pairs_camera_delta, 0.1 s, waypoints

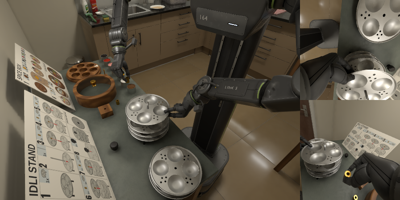R -110 -100 788, 39 79 47, -44 60 -66, 7, tips 13 24 105, 13 49 105, 5 38 53, -9 36 47, -18 35 43. L 71 53 695, -94 14 31, -33 -62 -72, 0, tips 10 -33 104, 17 -42 105, 5 -45 103, -8 -32 49, -18 -35 43. Base. Camera 632, -2 -75 -67

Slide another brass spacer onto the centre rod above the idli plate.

R: position x=+0 y=+0 z=+0 grip=-7 thumb thumb_x=+1 thumb_y=+13 thumb_z=-4 index index_x=+2 index_y=-12 index_z=-4 middle middle_x=+0 middle_y=+0 middle_z=+0 ring ring_x=+0 ring_y=+0 ring_z=+0 little little_x=+1 little_y=-1 little_z=+1 | L: position x=+1 y=+17 z=+15 rotation rx=-0.7 ry=-0.7 rz=+0.0 thumb thumb_x=+6 thumb_y=-21 thumb_z=-9 index index_x=-1 index_y=+13 index_z=-6 middle middle_x=-1 middle_y=+5 middle_z=-3 ring ring_x=+0 ring_y=+0 ring_z=+0 little little_x=+1 little_y=+1 little_z=+1 | base forward=+1 left=+1 turn_left=+0.0
